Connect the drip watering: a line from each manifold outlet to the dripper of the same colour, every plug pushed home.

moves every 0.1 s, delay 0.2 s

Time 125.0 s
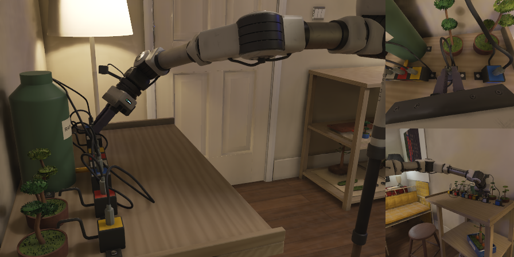C519 R437574476438570465450500587012e538508438

R499521500
R499526500
R499528500
R500526500
R500516500
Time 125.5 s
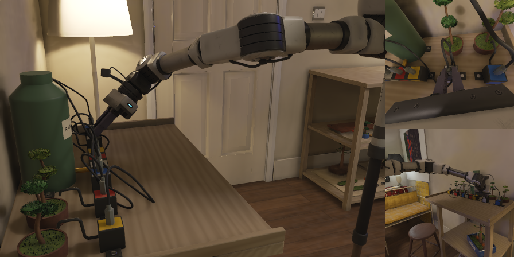C519 R437575476436568464450499587012e538510439

R500506500
R500502500
R500500500
hold
hold
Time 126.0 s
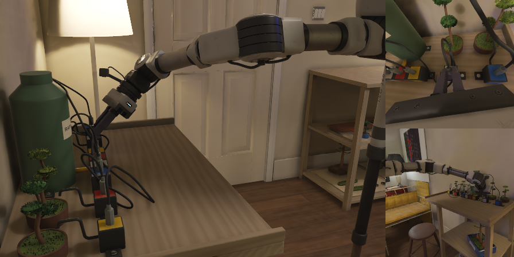C519 R437575476438570465450500587012e538509438

R500500500500500499512
hold
hold
hold
R504496502
R510488506e503489495
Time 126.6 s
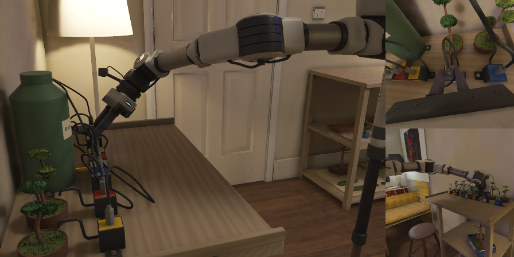C519 R437575476439571465450500587024e538509438

R517477510501500500500e503483494
R523468514501500498500e505477493
R526466515502500496500e506476493
R524462514504500494500
R525462515505499492540
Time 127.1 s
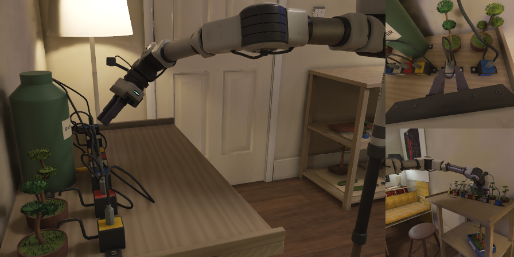C519 R444567480439572466451500587024e539503436

R528464516504500492540
R530467518504500492540e506480497
R532468519504500492540e505481499
R529472518504500492538e504483501
R524479514504500493500
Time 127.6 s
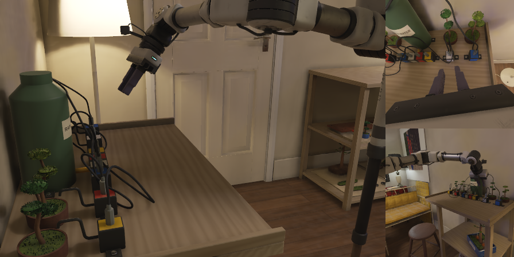C519 R458548488448581471451500587032e543492433

R517485510
R511490506501499498500
R506495504
R503498502
hold
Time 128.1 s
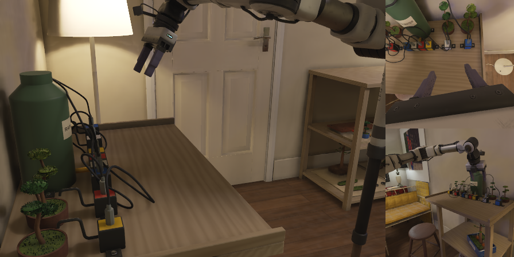C519 R469537495456586475450500587070e544486433

hold
hold
hold
hold
hold
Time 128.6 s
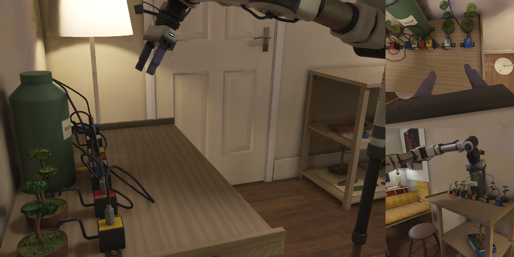C519 R470536495457586475450500587070e544486433

hold
hold
hold
hold
hold
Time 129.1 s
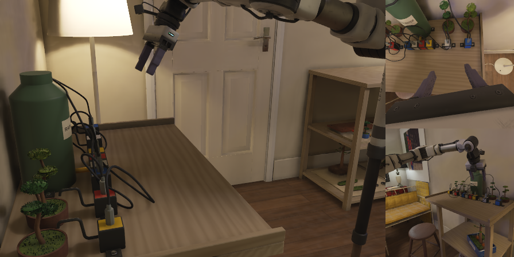C519 R470536495457586475450500587070e544486433

done
